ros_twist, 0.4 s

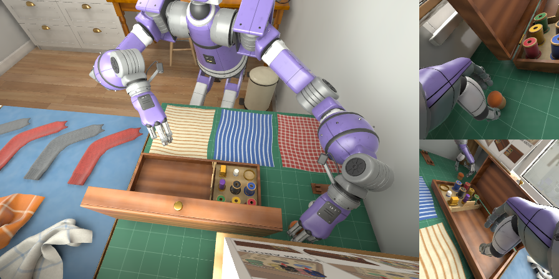R 532 45 903, 11 13 -99, 63 76 17, 35, tips 15 22 124, 23 72 126, 6 72 125, -10 40 66. L 612 495 808, 3 -1 -100, -91 41 -4, 50, tips 15 -14 124, 24 -79 125, 6 -79 125, -10 -40 66. Base. Camera 815 311 1379, -54 -22 -81, -37 93 0

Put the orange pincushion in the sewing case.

right_twist: {linear: {x: 0.000, y: 0.000, z: 0.000}, angular: {x: 0.00, y: 0.00, z: 0.00}}
right_gripper: {position: 0.035}
right_thumb: {thumb_x: 0.000, thumb_y: 0.000, thumb_z: 0.000}
right_index: {index_x: 0.000, index_y: 0.000, index_z: 0.000}
right_middle: {middle_x: 0.000, middle_y: 0.000, middle_z: 0.000}
right_ring: {ring_x: 0.000, ring_y: 0.000, ring_z: 0.000}
left_twist: {linear: {x: 0.002, y: 0.002, z: -0.033}, angular: {x: 0.00, y: 0.00, z: 0.00}}
left_gripper: {position: 0.050}
left_thumb: {thumb_x: 0.000, thumb_y: 0.000, thumb_z: 0.000}
left_index: {index_x: 0.000, index_y: 0.000, index_z: 0.000}
left_middle: {middle_x: 0.000, middle_y: 0.000, middle_z: 0.000}
left_ring: {ring_x: 0.000, ring_y: 0.000, ring_z: 0.000}
cmd_vel: {linear: {x: 0.000, y: 0.000}, angular: {z: 0.000}}
